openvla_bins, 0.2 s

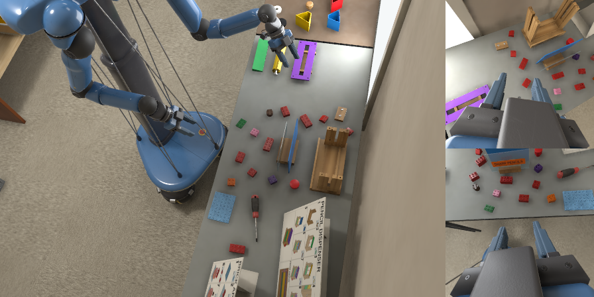R -132 -88 1805, 75 37 55, -12 89 -43, 50. L 289 -373 1790, 50 74 45, -75 63 -20, 50. Base. Camera 1779, -13 -44 -89

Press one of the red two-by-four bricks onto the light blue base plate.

132 129 130 130 137 136 137 122 123 130 126 135 139 136 128 128 128
